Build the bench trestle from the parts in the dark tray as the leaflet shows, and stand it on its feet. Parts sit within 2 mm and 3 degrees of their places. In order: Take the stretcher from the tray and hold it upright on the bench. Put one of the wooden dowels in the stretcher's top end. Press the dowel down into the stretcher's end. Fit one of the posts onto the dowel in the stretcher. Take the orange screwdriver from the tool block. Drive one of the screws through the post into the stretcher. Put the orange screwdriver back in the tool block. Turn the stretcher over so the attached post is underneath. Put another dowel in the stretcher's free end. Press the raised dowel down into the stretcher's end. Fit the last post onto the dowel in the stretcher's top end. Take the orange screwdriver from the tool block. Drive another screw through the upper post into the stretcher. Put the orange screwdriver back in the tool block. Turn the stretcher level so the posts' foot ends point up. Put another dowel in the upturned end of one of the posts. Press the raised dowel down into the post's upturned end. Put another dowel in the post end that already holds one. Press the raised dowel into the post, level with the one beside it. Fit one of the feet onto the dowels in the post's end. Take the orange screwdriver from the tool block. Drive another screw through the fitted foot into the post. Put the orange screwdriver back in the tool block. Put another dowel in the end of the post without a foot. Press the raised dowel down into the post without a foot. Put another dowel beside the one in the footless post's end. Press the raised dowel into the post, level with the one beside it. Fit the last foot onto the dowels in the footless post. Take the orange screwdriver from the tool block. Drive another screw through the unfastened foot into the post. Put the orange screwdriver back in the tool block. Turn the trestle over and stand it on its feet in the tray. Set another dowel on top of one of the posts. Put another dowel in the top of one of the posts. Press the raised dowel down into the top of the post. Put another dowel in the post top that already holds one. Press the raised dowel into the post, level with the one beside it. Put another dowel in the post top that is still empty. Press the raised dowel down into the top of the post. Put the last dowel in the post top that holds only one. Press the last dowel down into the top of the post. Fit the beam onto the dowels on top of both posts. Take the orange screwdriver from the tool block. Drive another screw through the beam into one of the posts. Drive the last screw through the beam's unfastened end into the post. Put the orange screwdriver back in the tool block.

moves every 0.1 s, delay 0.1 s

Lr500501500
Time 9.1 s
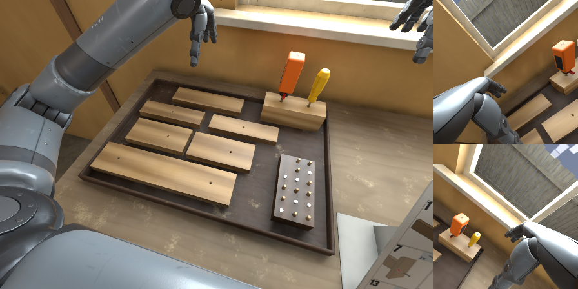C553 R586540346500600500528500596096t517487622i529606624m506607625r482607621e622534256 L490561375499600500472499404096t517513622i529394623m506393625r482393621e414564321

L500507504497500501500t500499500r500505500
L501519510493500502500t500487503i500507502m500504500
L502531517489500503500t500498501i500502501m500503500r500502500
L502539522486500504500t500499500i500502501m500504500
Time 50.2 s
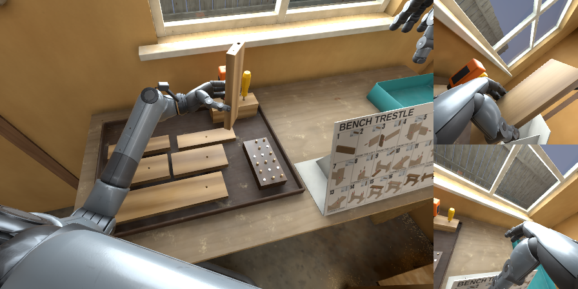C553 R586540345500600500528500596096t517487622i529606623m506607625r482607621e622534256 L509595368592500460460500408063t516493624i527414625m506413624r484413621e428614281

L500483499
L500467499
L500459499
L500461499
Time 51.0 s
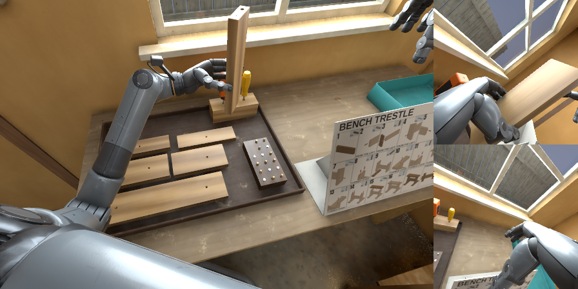C553 R586540345500600500528500596096t517487622i529606623m506607625r482607621e622534256 L509577368592500460460500408063t517493623i527414625m506413624r484413621e426611286

R500499499 L500499499
R500494499e500495500 L500494499e499494500
R500487499e500487500 L500486500e499486500
R500481499e500480500 L500480500e500480500
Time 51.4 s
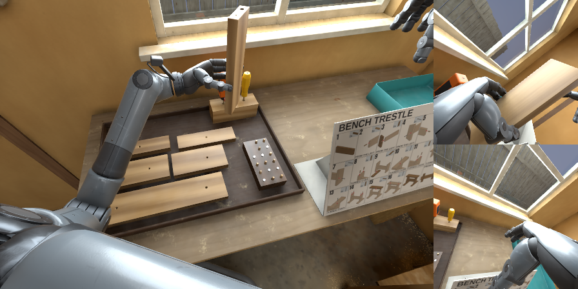C553 R586540345500600499528500596096t517487622i529606623m506607625r482607621e621534256 L509577367592500460460500408063t517493623i527414625m506413624r484413621e425611285

R500480499e500479500 L499479499e500479500
R499483499e500483500 L500483499e500483500
R500491500e500491500 L500491499e500491500
R500498500
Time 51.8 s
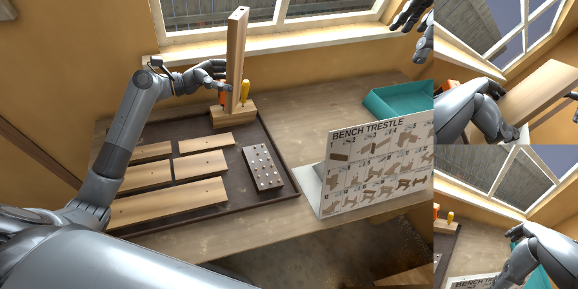C553 R586540345500600500528500596096t517487622i529606623m506607625r482607621e622534256 L509577368592500460460500408063t517493623i527414625m506413624r484413621e425611286

hold
hold
hold
hold
B500500505
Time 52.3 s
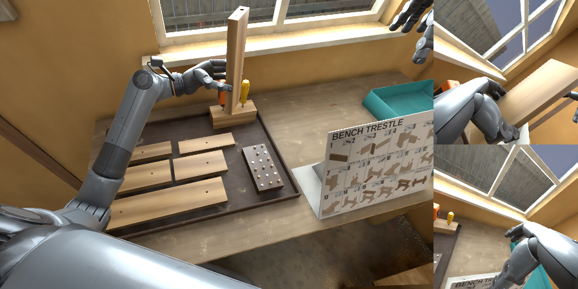C553 R586540345500600499528500596096t517487622i529606623m506607625r482607621e621534256 L509578367592500460460500408063t517493623i527414625m506413624r484413621e425611285

B500500515
B500500529
R498499501 L498500501 B500500542
L496500501 B500500552
